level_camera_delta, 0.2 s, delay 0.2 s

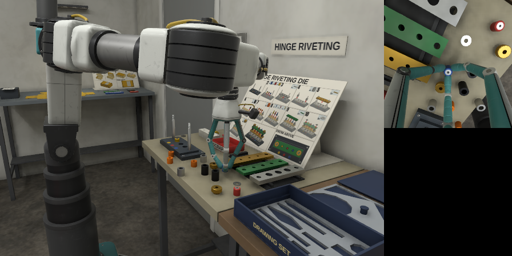R 98 330 767, 0 100 0, -91 0 -41, 13, tips 0 -13 199, 11 7 199, -11 6 199. Base. Camera 356, 0 27 96, 100 0 0

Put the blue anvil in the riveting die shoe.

R462432556500504500488t500509497i487492495m512493495 B500500500
